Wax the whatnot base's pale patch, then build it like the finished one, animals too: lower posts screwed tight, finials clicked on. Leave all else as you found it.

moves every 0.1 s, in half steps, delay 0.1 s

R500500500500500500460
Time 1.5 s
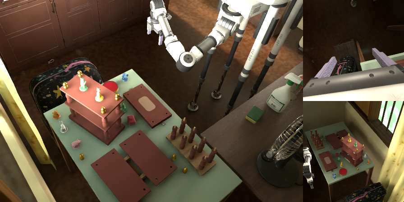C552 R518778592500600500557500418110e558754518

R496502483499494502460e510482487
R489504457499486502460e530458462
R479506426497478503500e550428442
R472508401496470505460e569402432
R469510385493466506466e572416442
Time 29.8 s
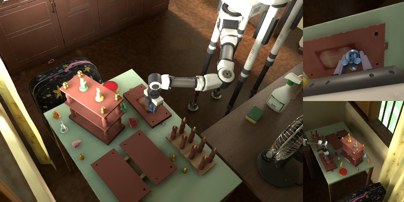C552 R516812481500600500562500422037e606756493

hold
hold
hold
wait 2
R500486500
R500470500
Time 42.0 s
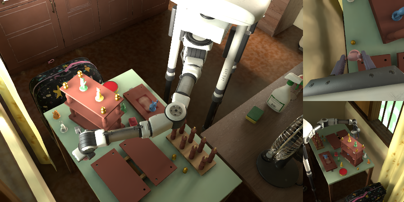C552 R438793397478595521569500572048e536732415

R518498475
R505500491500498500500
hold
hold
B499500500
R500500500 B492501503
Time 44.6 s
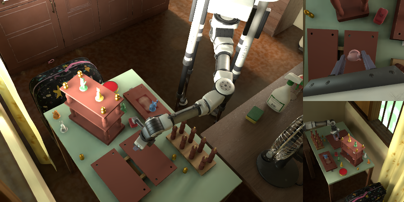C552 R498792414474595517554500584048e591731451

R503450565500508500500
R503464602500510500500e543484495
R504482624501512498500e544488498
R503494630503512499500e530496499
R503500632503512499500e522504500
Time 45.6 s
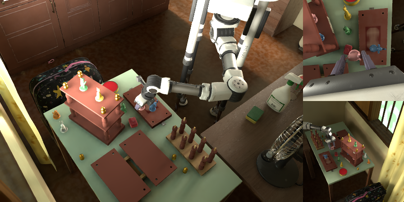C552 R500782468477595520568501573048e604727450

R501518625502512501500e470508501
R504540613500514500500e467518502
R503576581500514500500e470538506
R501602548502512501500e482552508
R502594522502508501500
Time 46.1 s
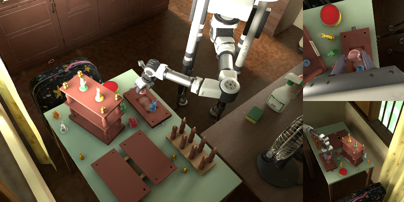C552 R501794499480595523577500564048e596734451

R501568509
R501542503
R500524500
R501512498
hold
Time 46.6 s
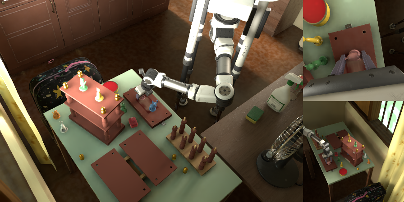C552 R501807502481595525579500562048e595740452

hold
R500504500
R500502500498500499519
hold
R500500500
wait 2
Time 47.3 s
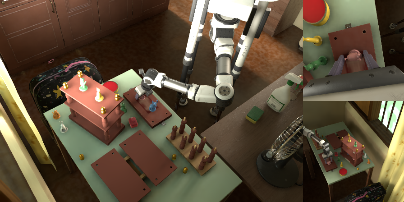C552 R501807502481595524579500562065e595740452

hold
R500500500
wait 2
R507474494
R511444487e514464492
R516416480498504499500e519450490
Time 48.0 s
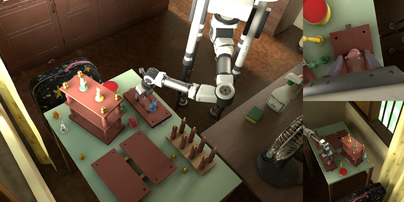C552 R502804501481595524579500562067e596739452

R519396479497510497475e514440491
R521388480497514497500e514436492
R526390476495518496500e519436495
R544404459493524495500e533444498
R561426442491528495500
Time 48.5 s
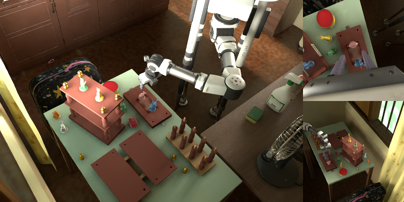C552 R508776494485596522585501552043e601724449

R573458427491532495500
R583484418490532494500e576484508
R587498414489532496500e583486513
R587500414489532496500
R586500415488532498500
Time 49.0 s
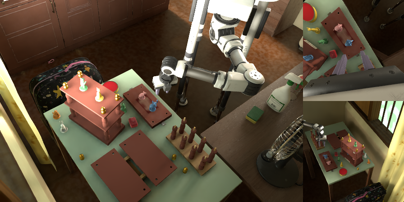C552 R529768474495599516597501526042e619717451

R585502413488532498500
R585502413486534497500e572494526
R582508416485534499500e568492529
R568538430487534499500
R548568448487532499500
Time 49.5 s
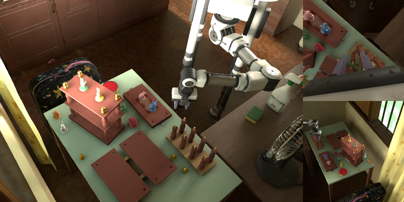C552 R551770451500600505600500496042e639716458

R524574471492522499500
R506558490496510500500
R501532498
hold
hold
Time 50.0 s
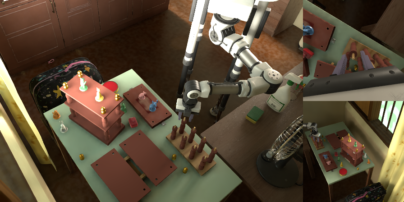C552 R555784446500600500598500482042e645724461

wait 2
R498510499
R498522499
R498536499e500512500
R500542500e500512500
R500546500
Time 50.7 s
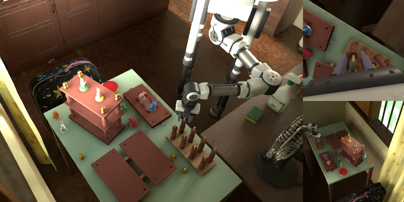C552 R555788446500600500598500482042e645726460

R500544500
R498534499
R500524500
R500512500
hold
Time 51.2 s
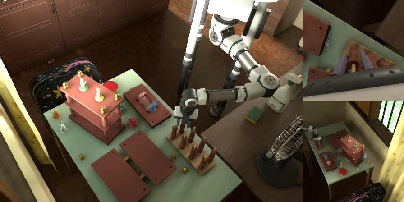C552 R555798446500600500598500482042e644731461

hold
R500500500500500500460
R500500500500500500460
R500500500500500500460
R500500500500500500461
hold
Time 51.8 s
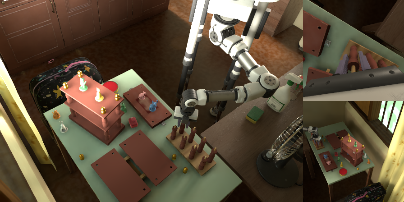C552 R555798446500600500598500482025e644731461

hold
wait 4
R500486500
R495470502500496500500
R470458510500480500500
R440456517500462500500e450482474
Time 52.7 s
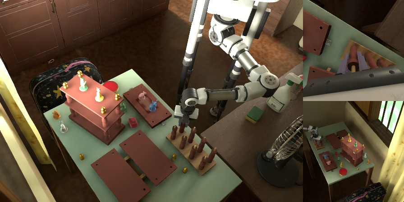C552 R555796446500600500599500483024e644730460

R410464527501444498500e417488464
R388474534500430500500e390496462
R379482537500422500500e380502466
R384488534500426500500e383504476
R422512524499450502500e423514489
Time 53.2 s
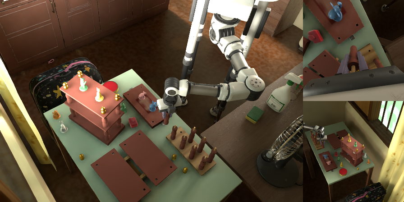C552 R527787454501600500591499542024e615728451

R463534512499476502500e467518498
R490530503
R498512499500498500500
hold
hold
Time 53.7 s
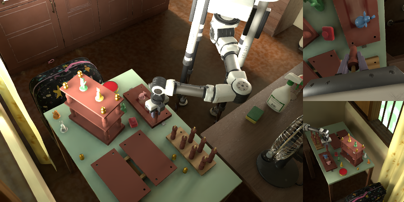C552 R520792457500600500582500557024e610731450

hold
R499500504
R495500507
R495502509
R495502509
R495502509
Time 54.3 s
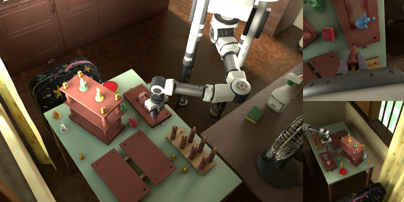C552 R519792458500600500582500557024e609731450

R495502509
R495502509
R495504507
R497506503
R497508501
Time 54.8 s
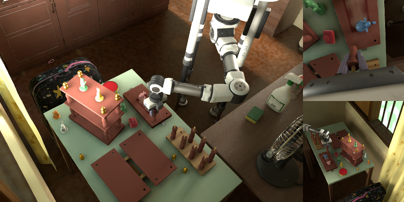C552 R518792460500600500582500557024e608731450

R500508500
R500510500
R500510500
R500500500
hold
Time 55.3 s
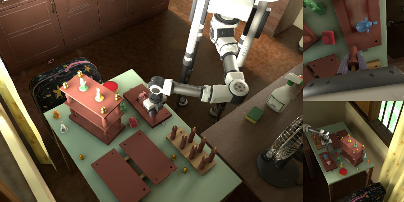C552 R517794460500600500582500557024e608733450

hold
hold
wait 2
R500500500500504500500
R500500500500532500500
R500500500500564500500
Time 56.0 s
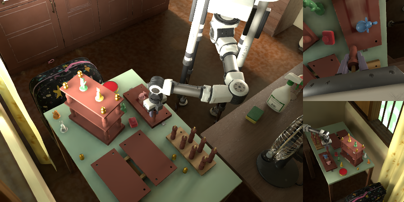C552 R517794460500600500584500554024e608733450

R500500500500588500500e501486498
R500500500500602500500
R498500499500610500500e499482497
R498500499500612500500
R498500499500612500500e496486499
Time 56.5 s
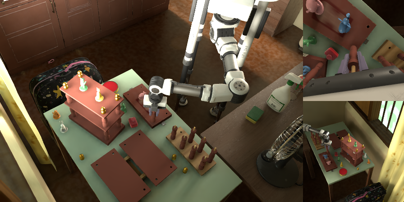C552 R517794460500600500598500480024e607730450

R498500499500610500500
R498500499502610501500e498488499
R498500499502612501500
R498500499502612501500e503488499
R498500499501612503500
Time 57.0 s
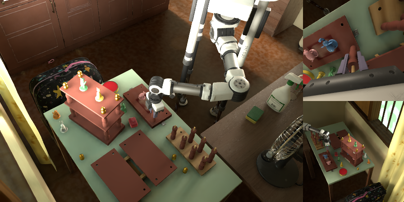C552 R517795460500600500524500403024e607726450

R498500499502612501500e498490499
R497500501502612501500
R497500501502610501500e498492499
R497500501502610501500
R497500501502612501500e498488499
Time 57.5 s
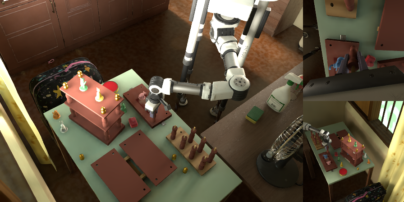C552 R517795460500600499437500422024e607725450

R497500501502612501500
R497500501502612501500e498490499
R497500501502612501500
R499500502502612501500e500494500
R499500502502612501500
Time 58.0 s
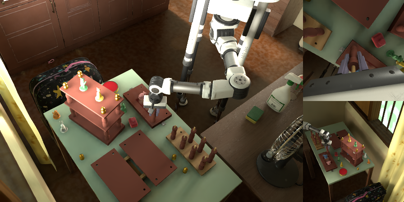C552 R517795460500600499401500513024e606722450

R499500502502612501500e500496500
R499500502502610501500
R499500502502598501500e498494499
R499500502502580501500
R499500502502548501500
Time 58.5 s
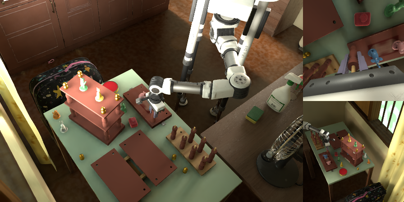C552 R517795460500600499457500590024e607721450

hold
hold
hold
R499500502502494501510
R499500502502484501509
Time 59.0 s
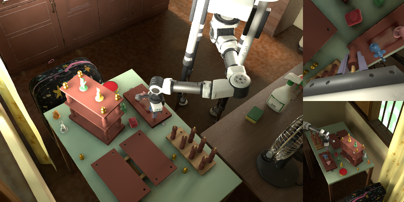C552 R517795460500600499477500597024e607721450

R499500502502464501500
R500500500501440498500e498498499
R501500498501414498500
R500500500500394500500
R500500500500386500500e500504500
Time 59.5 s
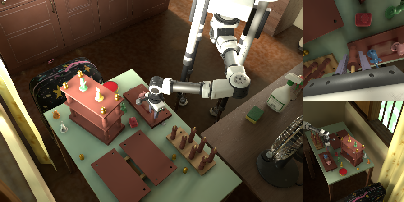C552 R517795460500600500438500579033e606721450

R500500500500384500500
R500500500500384500500
R500500500500384500500e502506501
R500500500501384498500
R500500500501382498500e500506500
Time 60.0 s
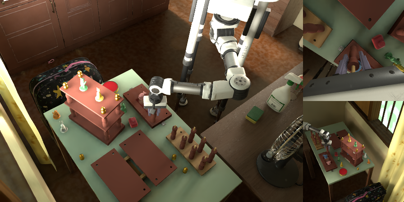C552 R517795460500600500401500485033e607723450

R500502500500382500500
R501500498500384500500e502508501
R500498500500384500500
R500500500501384498500e500506500
R500500500501384498500
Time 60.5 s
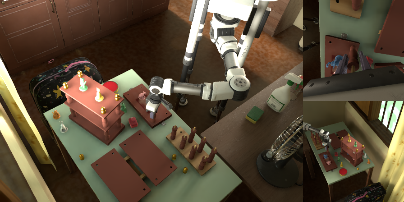C552 R517795460500600500467500406033e607726450

R500500500501384498500e500506500
R500500500500384500500
R500500500498384499500
R500500500500384500500e499514502
R500500500500384500500
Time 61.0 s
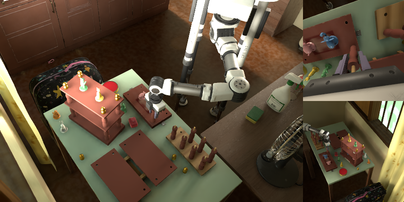C552 R517795460500600500566500425033e607729450

R500500500500382500500e497508501
R500500500501382498500
R498500499501384498500
R500500500500386500467e499514502
R500502500500398500500
